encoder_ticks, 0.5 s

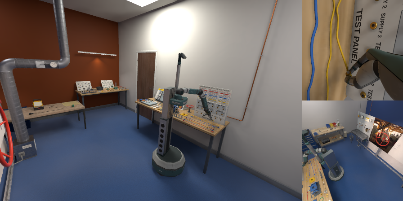R joints -50 85 68 -17 -68, 516 501 843, 68 -6 -73, -16 96 -23, 4, tips 15 34 124, 16 60 125, 7 45 62. Torso joints 857. Base. Camera 627 -1735 1711, -49 82 -28, 85 53 5
1481,3019,2821,1851,1272,4,15,34,124,16,60,125,7,45,62,857,0,0,2048

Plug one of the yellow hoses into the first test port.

1453,2968,2881,1928,981,0,16,42,122,17,52,123,7,45,62,857,0,0,2048
